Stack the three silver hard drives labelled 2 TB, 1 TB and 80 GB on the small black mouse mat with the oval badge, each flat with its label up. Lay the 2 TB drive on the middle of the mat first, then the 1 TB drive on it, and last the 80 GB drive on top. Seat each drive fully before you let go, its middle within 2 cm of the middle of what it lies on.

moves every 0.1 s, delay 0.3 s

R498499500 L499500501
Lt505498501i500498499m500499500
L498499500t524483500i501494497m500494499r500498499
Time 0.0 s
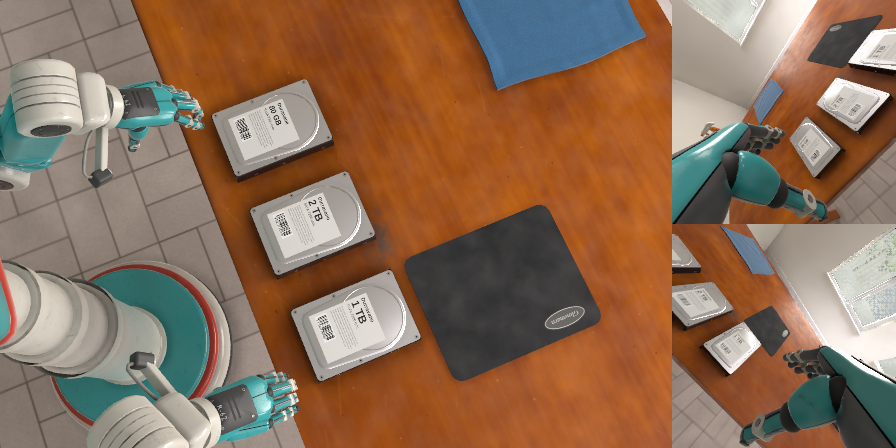C576 R476682253500600500592500539064t510492581i514569582m503570583r492570580l481569568e430669208 L450689325500600500408500461064t510508581i514431582m503430583r492430580l481431568e399694322

L498499500t538462491i502484491m500485497r499491497l498497498
Lt534445478i503480486m500474489r498481490l496494496
Lt509441469i503481485m500476486r497481489l493489491
Lt490456474i502489490r498484488l494490490
Lt484476486m500494494
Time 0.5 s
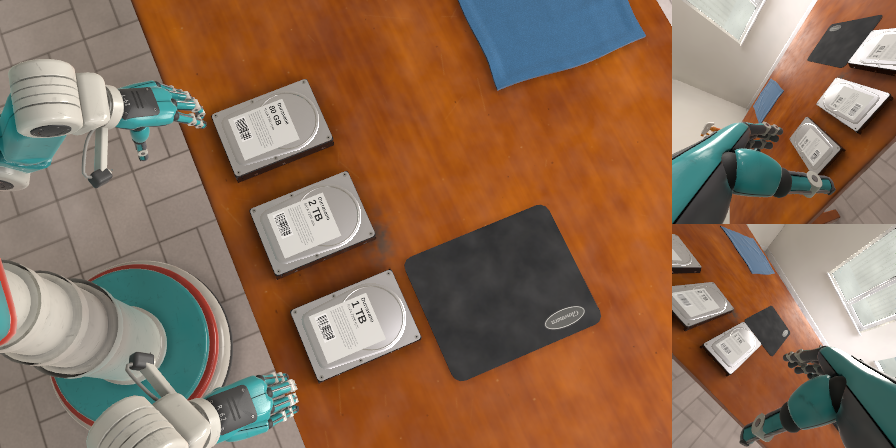C576 R476682253500600500592500539064t510492581i514569582m503570583r492570580l481569568e430669207 L450689325500600500408500461060t532494582i515424579m503424582r492427579l481431567e399694322

Lt492492496i500499498m500497497r499496495
Lt495497499i500499499
Rt505502501i500502499m500501500
Rt524517500i501506497m500506499r500503499
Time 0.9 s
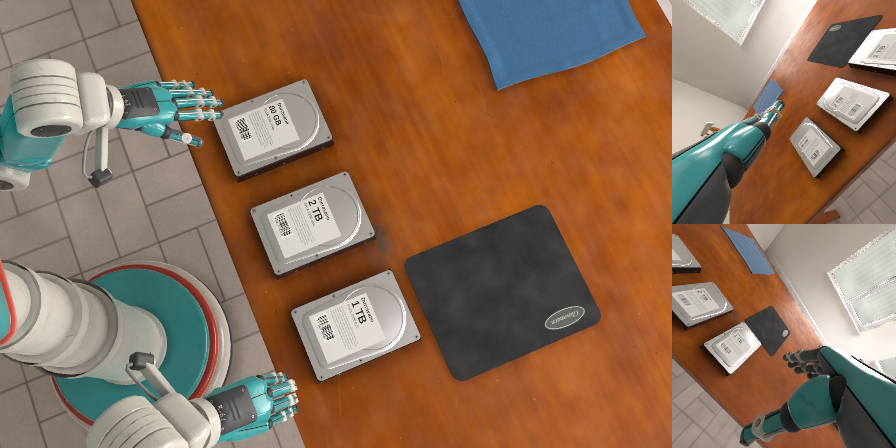C576 R476682253500600500592500539064t510492581i514569582m503570583r492570580l481569568e430669207 L450689325500600500408500461022t542435551i518406565m503400569r489406566l475421559e399694322

Rt538538491i502516491m500515497r499509497l498503498 Lt499499499
Rt534555478i503520486m500522492r498519490l496506496 Li500499499
Rt509559468i503519485m500524487r497521487l493511491
Rt492543474i502511490m500513491l494510490
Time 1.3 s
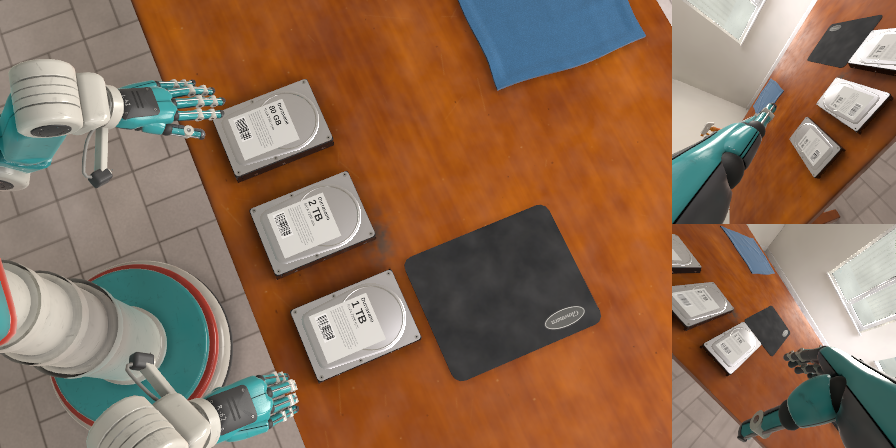C576 R476682253500600500592500539064t517496582i514571581m503571583r492571580l481569568e430669207 L450689325500600500408500461020t537432550i518405564m503398567r488405564l474421558e399694322

Rt486523486m500507494r499507493
Rt491510494i500501498m500503496r499503496
Rm500503496
R500500501500500499500t497502500
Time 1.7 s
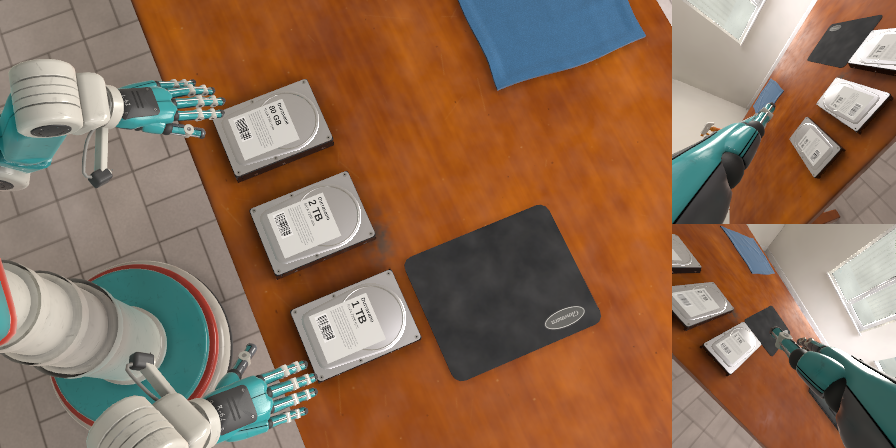C576 R476682253500600500592500539032t550553559i517592567m502596573r489591570l476576562e430669207 L450689325500600500408500461020t537431549i518404563m503398567r488405564l474420558e399694322

R504500501499498497500
R511500501497496493500e504502503
R520500501495494489500e507504506
R528500502493492485500m500500501e509505508
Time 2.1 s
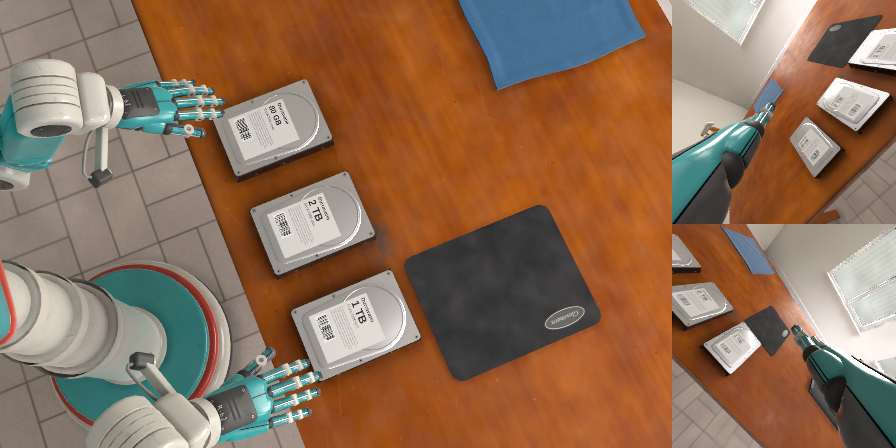C576 R476682253500600500592500539019t538568549i517594564m502600568r488594567l474579558e430669208 L450689325500600500408500461020t537431549i518404563m503398567r488405564l474420558e399694322

R536500502488489480500e511506510
R542500503482486475500m501500500r500502498e513506512
R546499504475483471500e516506514
R548496506467481468500r500502498l500501498e518505517
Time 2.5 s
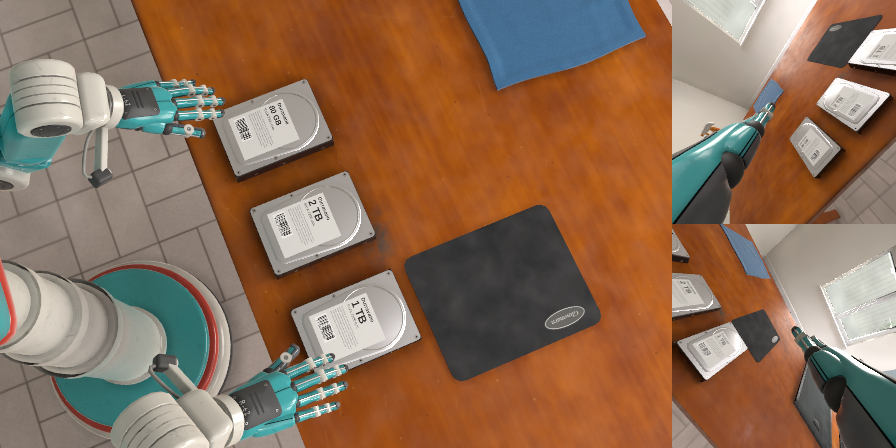C576 R485683254515599494588490547020t537568549i517594564m502601567r488594567l474580558e432670210 L450689325500600500408500461020t537431549i518404563m503398567r488405564l474420558e399694322

R549491510458478465500r500501498e521503519
R547486517448476462500r500501498
R542480525439475459500
R536475536431473456500r500501499
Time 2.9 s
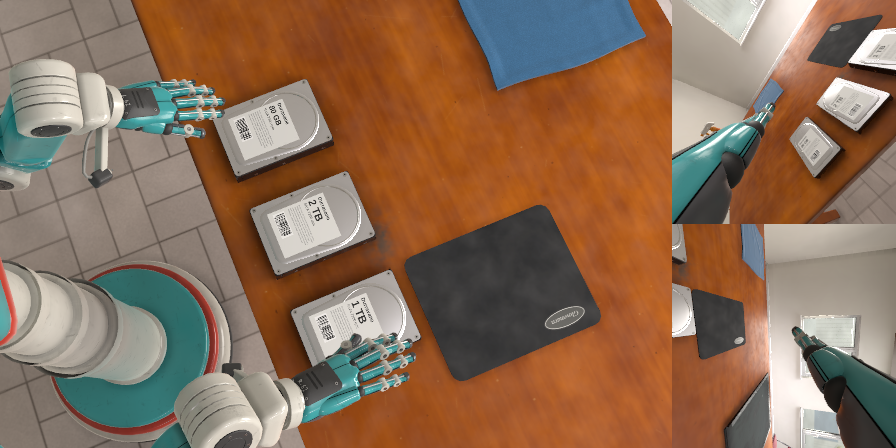C576 R506682255556578471566479572020t537568549i517594564m503601567r488596565l474580558e439673215 L450689325500600500408500461020t537431549i518404563m503398567r488405564l474420558e399694322

R527474546424472453500
R517476555418471451500
R507483559413472449500r500501498
R500494556411472448500
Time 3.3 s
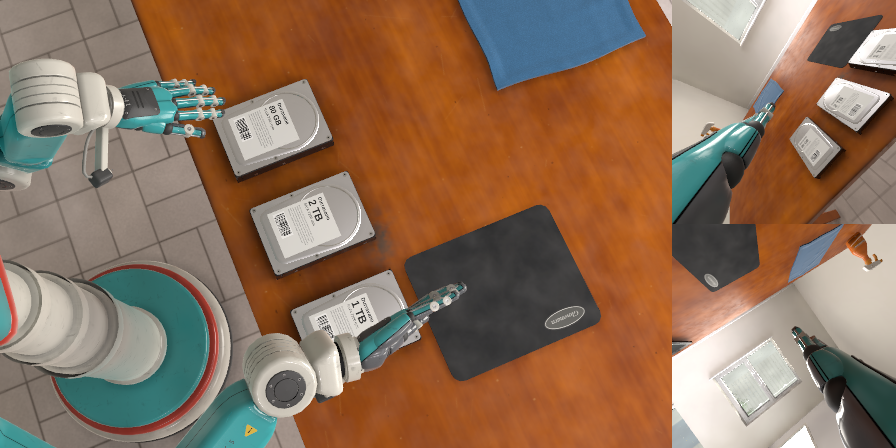C576 R526672265594499466534525591020t537568549i517594564m503601567r488595565l474580558e449671224 L450689325500600500408500461020t537431549i518404563m503398567r488405564l474420558e400694322

R497507546412472449500
R498517529413472452500r500501499
R502524509416474456500r500501499
R507523489420477462500
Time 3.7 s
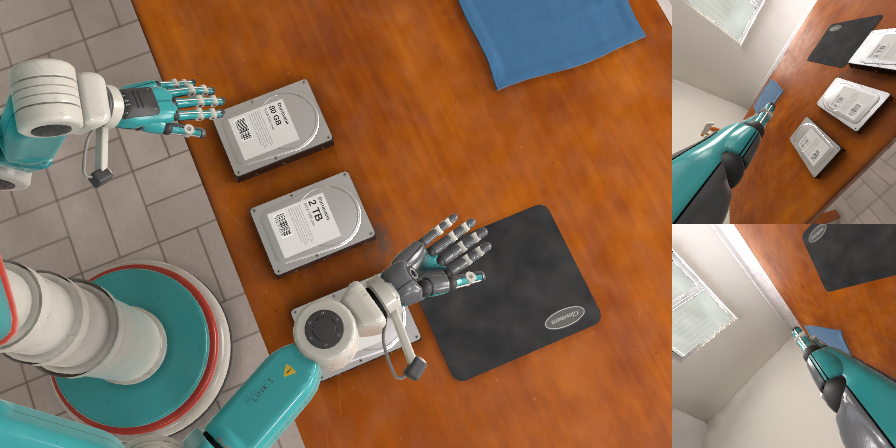C576 R530664290562441553551581530020t537568549i517594564m503601567r488595565l474580558e458663234 L450689325500600500408500461020t537431549i518404563m503398567r488405564l474420558e399694322

R511518473426481468500r500501498e508475513
R515508461433485475500e505475512
R515499456442488481500e503480511
R512493457452492487500r500501499
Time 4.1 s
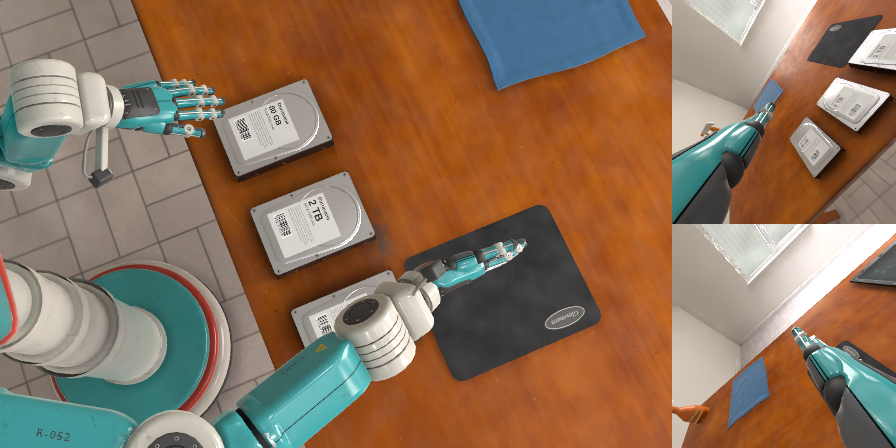C576 R530674298515511598590540482020t537568549i517594564m503601567r488596565l474580558e463653240 L450689325500600500408500461020t537431549i518404563m503398567r488405564l474420558e399694322

R508490464463496491500r500501499
R504490474475498495500
R500493485486499497500r500501498
hold
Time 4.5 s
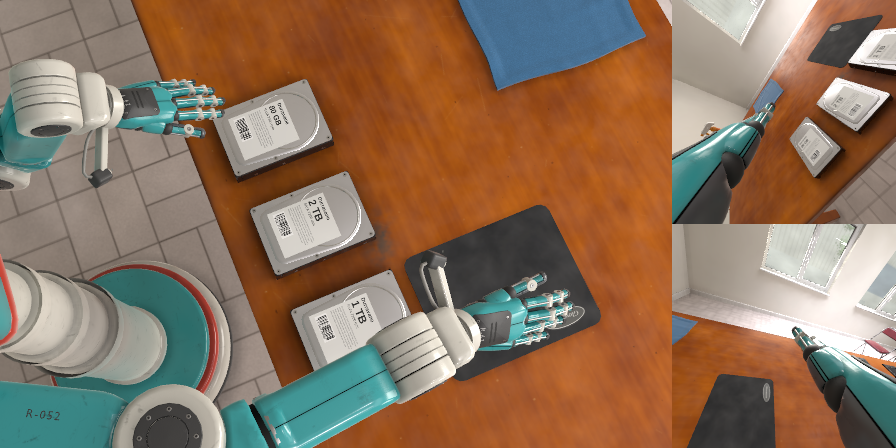C576 R538679280514583553599490489020t537568549i517594564m503601567r489595565l474580557e465644243 L450689325500600500408500461020t537431549i518404563m503398567r488405564l474420558e399694322

hold
Rr500501499
Rr500501499
hold
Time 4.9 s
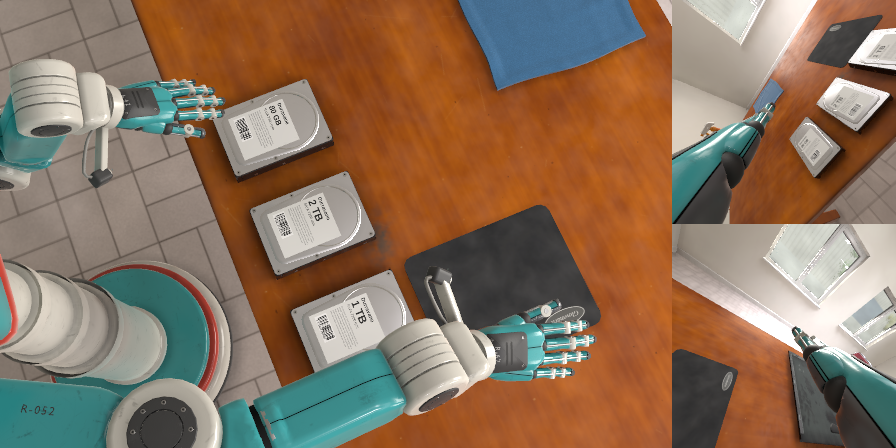C576 R541676269519595525598481497020t537568549i517594564m503601567r489596565l474580557e465641244 L450689325500600500408500461020t537431549i518404563m503398567r488405564l474420558e399694322

Rr500501498
L500498501501500499500
L504494501503502496500
Rr500501499 L511488501507504492500
Rr500501499 L518480500512507487500
L524470499517509482500
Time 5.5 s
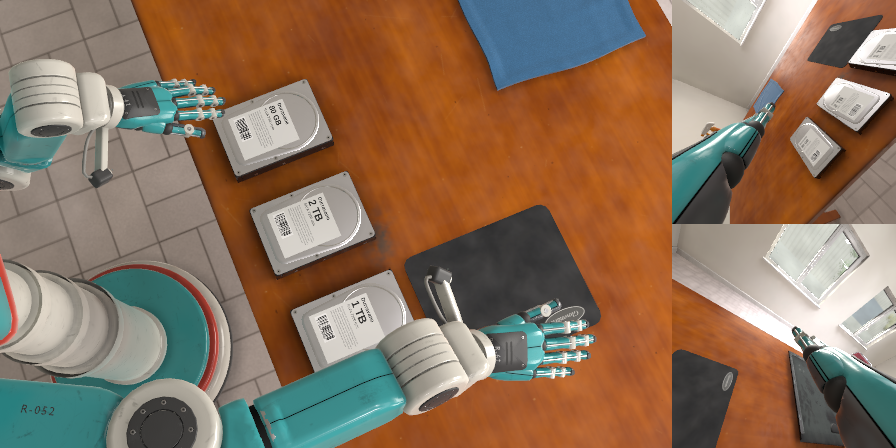C576 R541676269520595525598481497020t537568549i517594564m503601567r489595565l474581557e465641244 L450689325500600501408500461020t537431549i518404563m503398567r488405564l474420558e399694322

Rr500501498 L528460497522512478500
L530451494527514474500
L529443488533515470500e524482521
Rr500501499 L526435480538517467500e526477523
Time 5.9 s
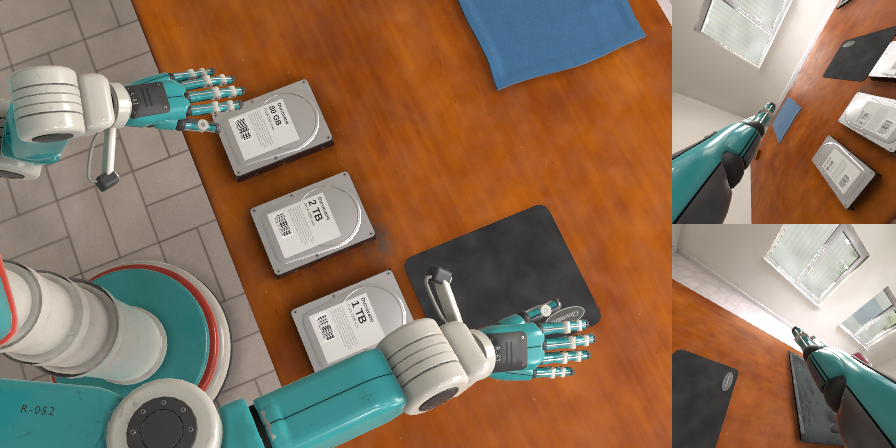C576 R541676269520595525598481497020t537568549i517594564m503601567r489596564l474581557e465641244 L457682325515598513406518470020t537431549i518404563m503398567r488405564l474420558e404692325

L519430471543518465500e526472524
L511430462548518463500e524468524
Rr500501499 L501436453553518462500e522463525
L492446446556517462500e519459525
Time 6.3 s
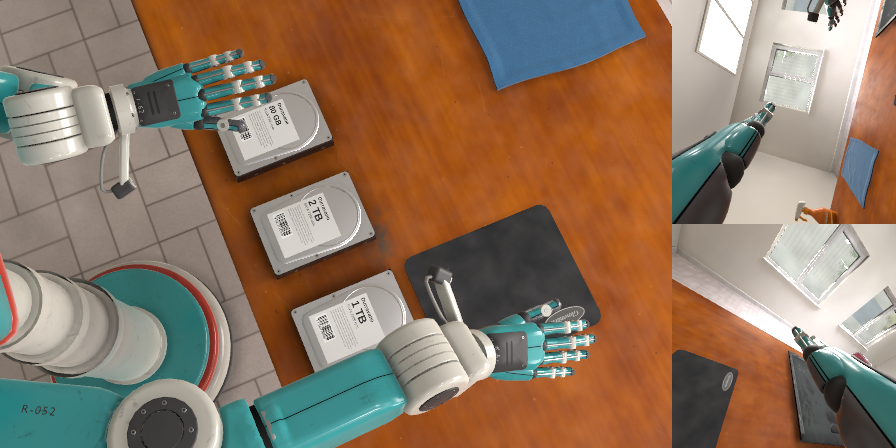C576 R541676270520595525598481497020t537568549i517594564m503601567r489595565l474581557e465641244 L472656321561564547424563513020t537431549i518404563m503398567r488405564l474420558e414684333

L485461442560516462500e515455524
L482479443562514464500e511451523
L482498450564512466500e505451523
L485515462565510468500e499450521
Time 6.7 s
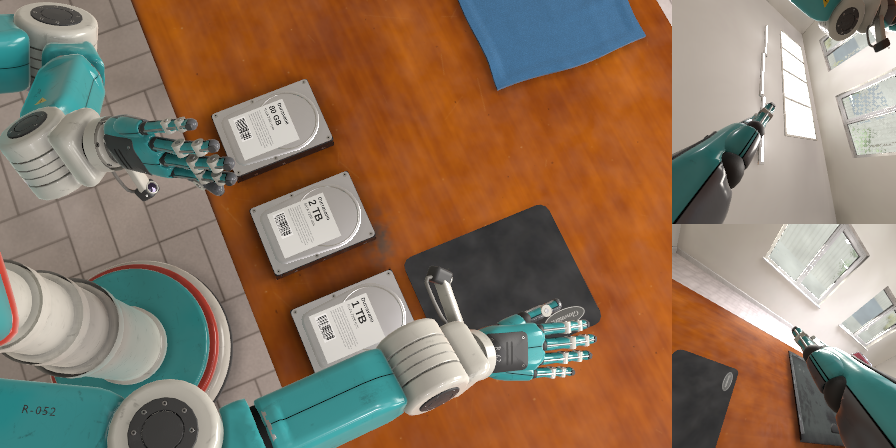C576 R541676269520595525598481497020t537568549i517594564m503601567r489596564l474581557e465641244 L476630305587494549465562570020t537431549i518404563m503399567r488405564l474420558e424669343

L491528477564508472500e494450518
L498536494562505476500e491454514
L505538511559503480500e486456512
L509536526556501484500
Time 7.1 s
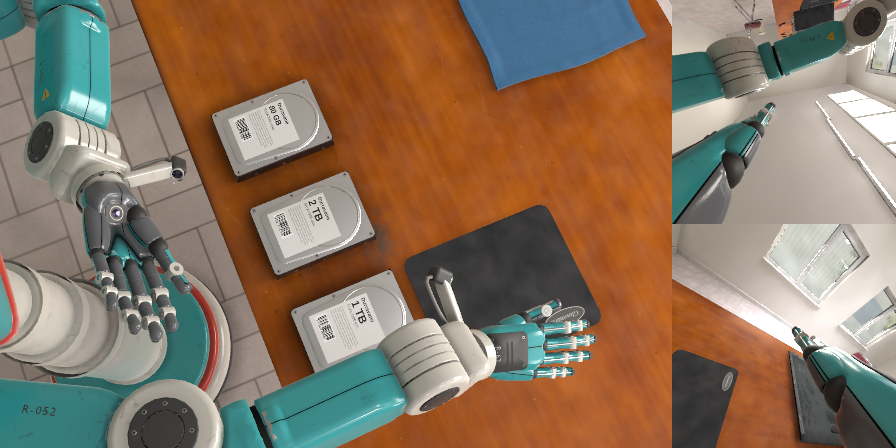C576 R541676269520595525598481497020t537568549i517594564m503601567r489597563l474581557e465641244 L468623278565426482497475597020t537431549i518404563m503398567r488405564l474420558e426648352

L512531538552497488500
L511524546546496491500e481471506
L509516550540495494500e482476504
L506510549534494496500
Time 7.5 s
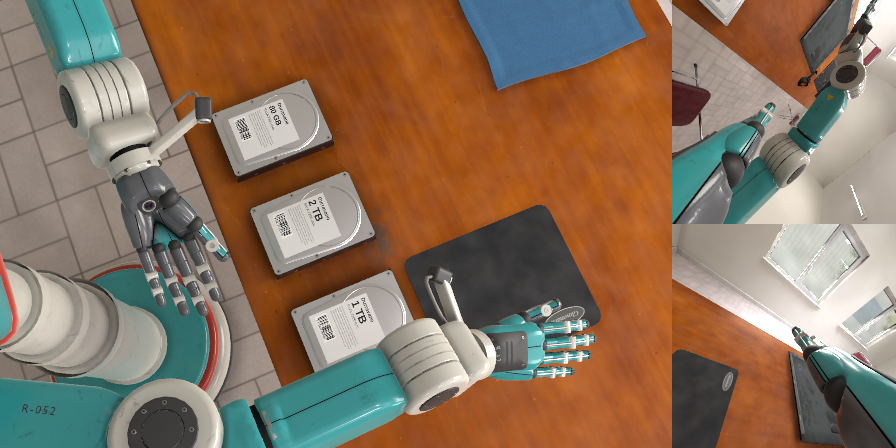C576 R541676270520595525598481497020t537568549i517594564m503601567r489597563l474581557e465641244 L470640280543454422483411543020t537431549i518404563m503399567r488405564l474420558e421629357

L504505545528494498500
L501502537522495499500
L500500528516496500500
L499499517510497500500
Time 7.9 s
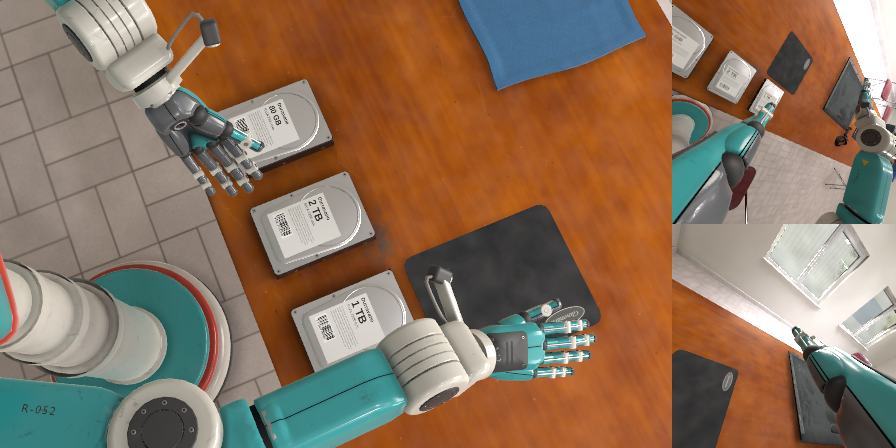C576 R541676270520595525598481497020t537568549i517594564m503601567r489597563l474581557e465641244 L474649298545497411473404489020t537431549i518404563m503399567r488405564l474420558e412617359

L498499508504498500500
L498500502501499500500
hold
hold
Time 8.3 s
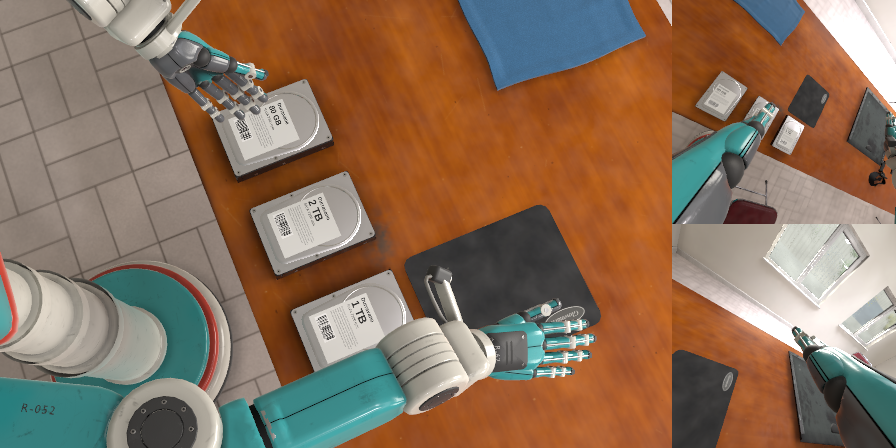C576 R541676270520595525598481497020t537568549i517594564m503601567r489597563l474581557e465641244 L476650314552524418474413458020t537431549i518404563m503399567r488405564l474420558e407613360

L498499499
hold
hold
L496499499
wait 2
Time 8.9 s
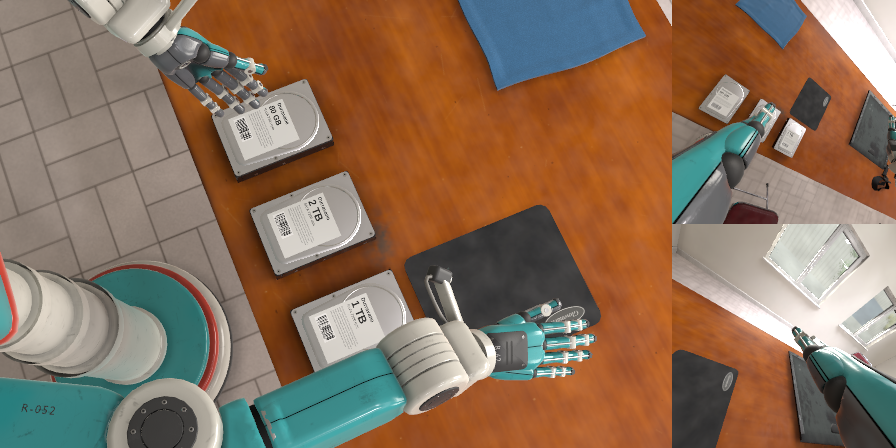C576 R541676270520595525598481497020t537568549i517594564m503601567r489597563l474581557e465641244 L476650314553525419474413457020t537431549i518404563m503398567r488405564l474420558e407613360

hold
R496500500 L498501500
R496503500e501506504 L498504500e503508501
R496507500e501511503 L498508500e503515503
R496512500e501516502 L498512500e504522504
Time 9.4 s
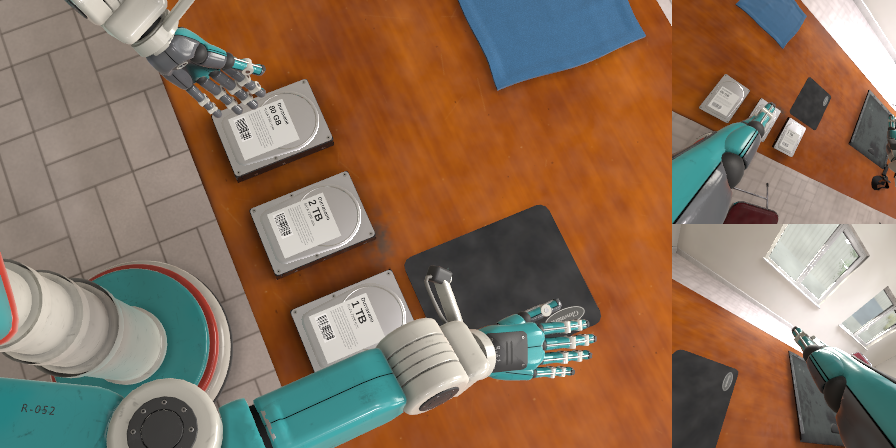C576 R541676270520595525598481497020t537568549i517594564m503601567r489597563l474581557e465641244 L476650314553525419474413457020t537431549i518404563m503399567r488405564l474420558e407613360

R496517500e502520502 L498517500e504526505
R496521501e502522502 L498521500e505528505
R496523501e502523502 L499523500e505528504
R496522500e502523502 L498523500e505528503
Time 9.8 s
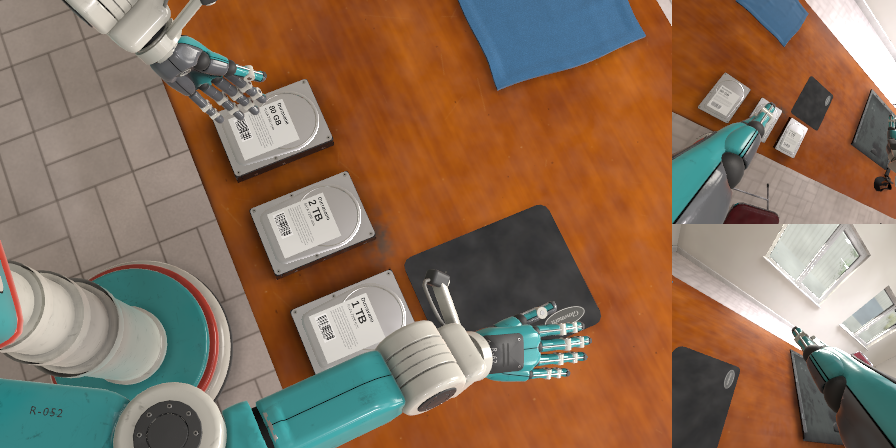C576 R541680269520595525598481497020t537568549i517594564m503601567r489597563l474581557e465645243 L475653314553525419474413457020t537431549i518404563m503398567r488405564l474420558e407617361

R496518500e502521501 L498520500e504526503
R496517500e502520501 L498518500e504525503
R496517500e502519502 L498517500e504524502
R496517500e502519502 L498518500e504524502
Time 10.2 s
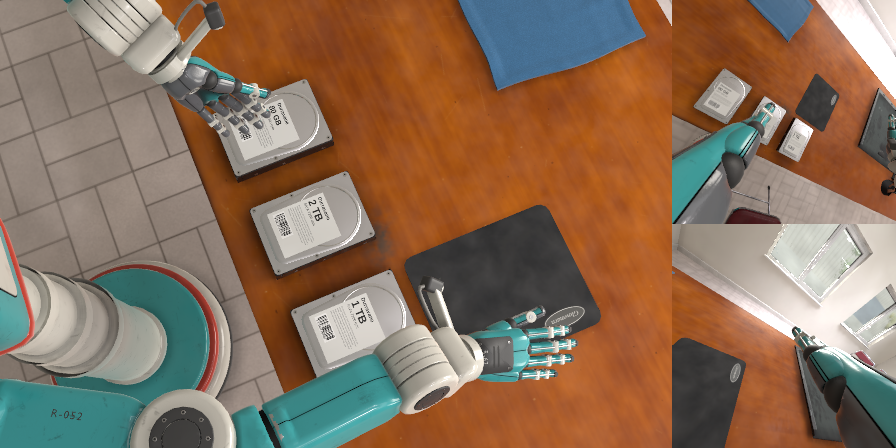C576 R541691270519595525598481497020t537568549i517594564m503601567r489597563l474581557e466654242 L476664314553525419474413457020t537431549i518404563m503398567r488405564l474420558e408629363

R496515500e502518502 L498516500e503523501
R496517500500500501500e502520501 L498518500e504524502
R497518500e502521502 L498519500e504525502
R497519501e502522501 L499519500e504526502
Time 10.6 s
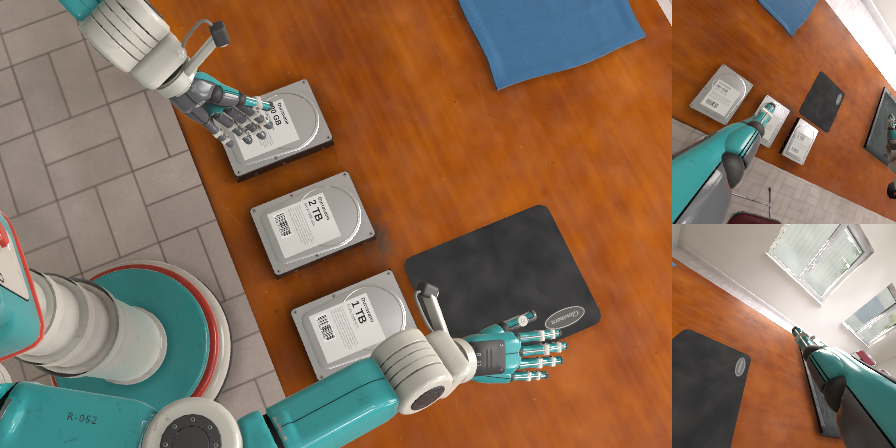C576 R541698270519595525598481497020t537568549i517594564m503601567r489597563l474581557e466661241 L476672314553525419474413457020t537431549i518404563m503398567r488405564l474420558e409638364

R497520501e502523500 L499520500e505528502
R497521500e502524500 L498522500e505529503
R497520500e502523500 L498521500e505527503
R496519500e502522500 L498519500e504525502
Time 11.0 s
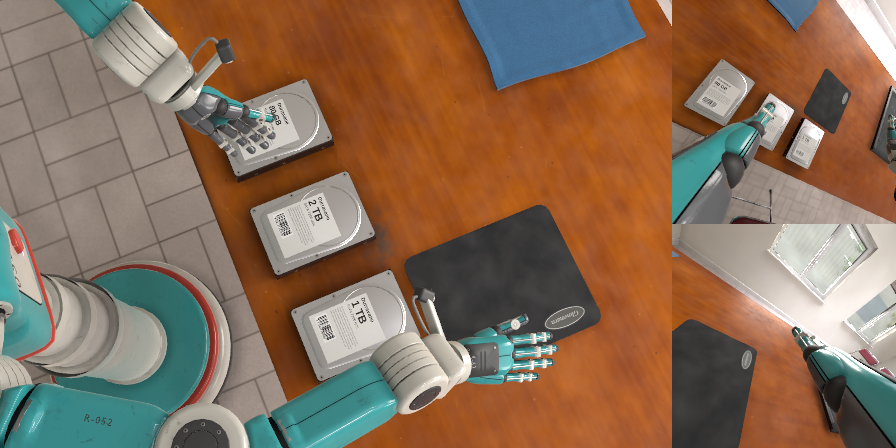C576 R541705270519595525598482497020t537568549i517594564m503601567r489597563l474581557e467670240 L476679314553525419474413457020t537431549i518404563m503398567r488405564l474420558e410648366

R497518500e502521500 L498519499e504525502
R497519500e503523500 L498520499e505528502
R497522501e503525500 L499522500e505530503
R497522501e503525500 L499523500e505530503
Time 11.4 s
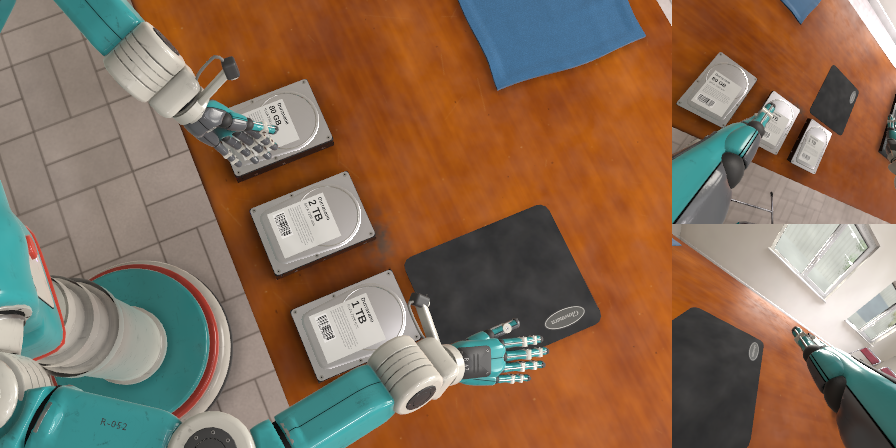C576 R541715270519595525598482497020t537568549i517594564m503601567r489597563l474581557e467679238 L476688314553525419474413457020t537431549i518404563m503398567r488405564l474420558e411659367

R497521500e503525500 L498522500e505530503
R497520500e502524500 L498520500e505529503
R497518500e503522501 L498519500e505526502
R498518500e503521501 L498519500e505525502
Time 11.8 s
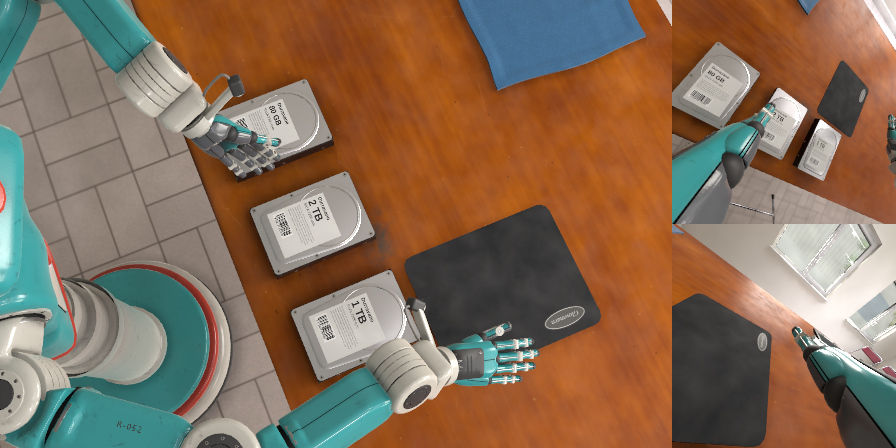C576 R541724270519595525598482497020t537568549i517594564m503601567r489597563l474581557e468689237 L476698314553525419474413457020t537431549i518404563m503398567r488405564l474420558e412671368

R498519500e503523501 L498520500e505528502
R497520500e503524500 L499520500e506530502
R497518500500500499500e502523499 L499518500e506530502
R498514500e503521500 L498515500e505527502
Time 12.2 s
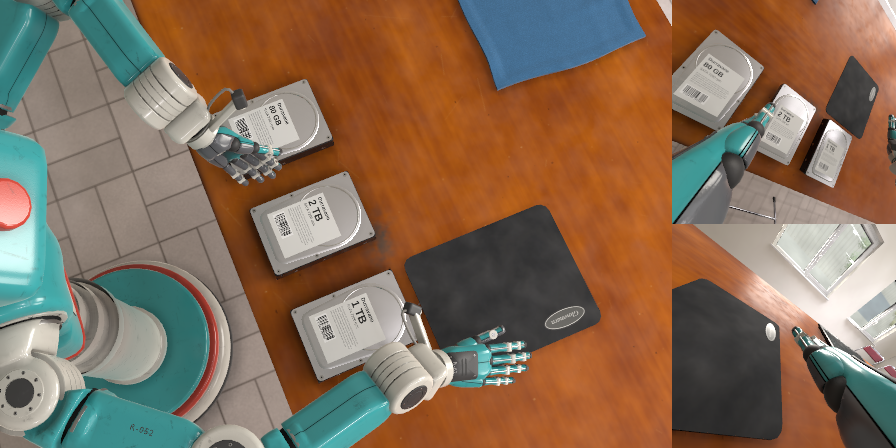C576 R541734270519595525598482497020t537568549i517594564m503601567r489597563l474581557e468698235 L476707314553525419474413457020t537431549i518404563m503398567r488405564l474420558e413682370

R498510501e503518501 L498511500e505524501
R497505500e503513502 L498506500e504519500
Le504511500
hold
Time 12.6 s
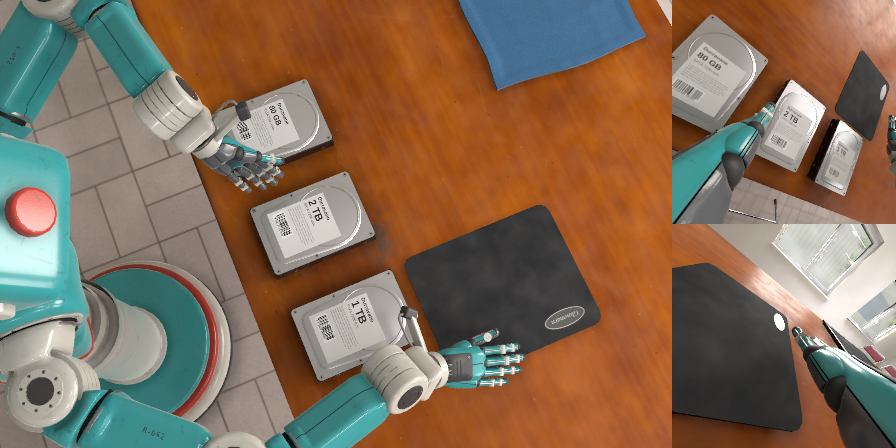C576 R541741269519595525598481497020t537568549i517594564m503601567r489597563l474581557e469707234 L476715314553525419474413457020t537431549i518404563m503399567r488405564l474420558e415694371

R498500501
hold
L499500500
R501501500
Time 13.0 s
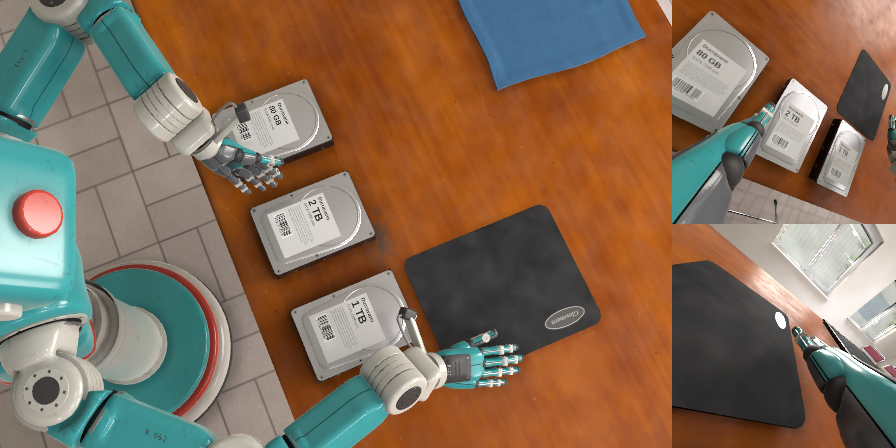C576 R540741269519595525598481497020t537568549i517594564m503601567r489597563l474581557e469710233 L475715314553525419474413457020t537431549i518404563m503399567r488405564l474420558e416699371

R510505500500500501500
R517508501500500502500
R517509501499501502500
R512509501499501502500
